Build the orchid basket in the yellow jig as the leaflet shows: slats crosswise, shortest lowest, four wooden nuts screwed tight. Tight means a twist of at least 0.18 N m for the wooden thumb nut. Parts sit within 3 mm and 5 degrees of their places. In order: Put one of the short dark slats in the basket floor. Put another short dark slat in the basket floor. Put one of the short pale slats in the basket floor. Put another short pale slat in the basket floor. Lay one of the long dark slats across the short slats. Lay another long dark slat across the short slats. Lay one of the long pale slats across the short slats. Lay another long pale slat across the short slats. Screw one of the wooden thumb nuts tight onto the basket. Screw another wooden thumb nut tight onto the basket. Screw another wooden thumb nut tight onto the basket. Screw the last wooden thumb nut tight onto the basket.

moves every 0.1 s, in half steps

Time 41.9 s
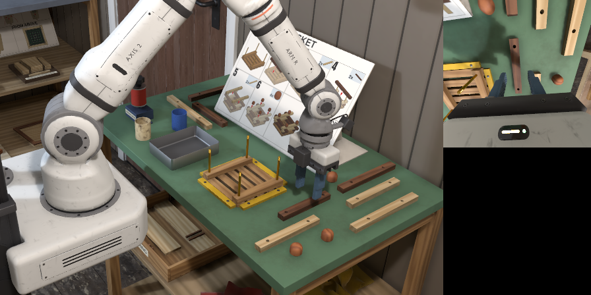C531 R558696523500600500560500420044e497568512

hold
R496520498
R494540499500502500500
R496550498
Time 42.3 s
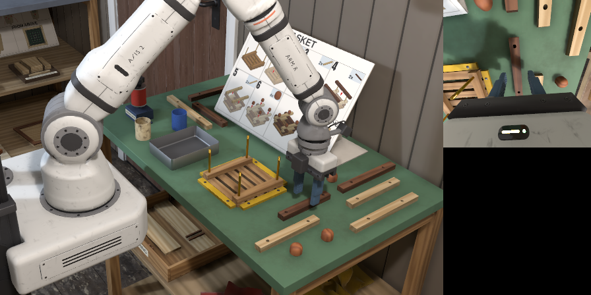C531 R557700523500600500560500420044e499569513

R498542500500500500460
R498528500500500500460
R500514500500500500460
R500506500500500500464
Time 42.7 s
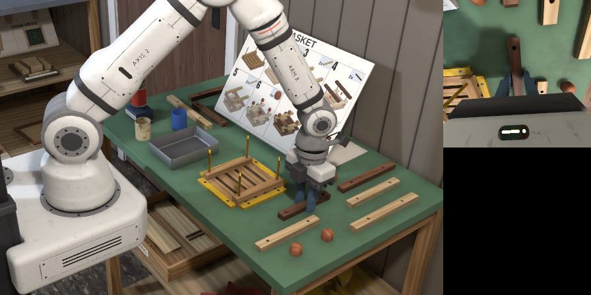C531 R557707523500600500559500420027e502573513

hold
hold
hold
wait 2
R498480500500502500500
